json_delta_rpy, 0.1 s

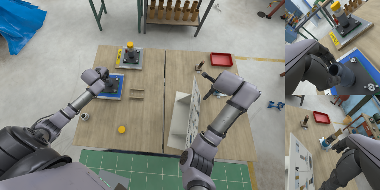R 621 -129 317, -13 -4 -99, 94 -33 -11, 96, tips 15 -12 123, 26 105 124, 5 106 125, -16 106 122, -40 102 103. L 417 486 145, 0 1 -100, -87 -50 0, 31, tips 15 -24 124, 23 -70 126, 5 -70 125, -12 -42 56, -28 -39 51. Base. Camera 206 31 923, 30 20 -93, 57 -82 0

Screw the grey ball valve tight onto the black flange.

{"left": {"position": {"x": 0.2, "y": 0.2, "z": -0.6}, "rotation": {"roll": -0.1, "pitch": -0.1, "yaw": 9.8}, "grip": 0.17}}
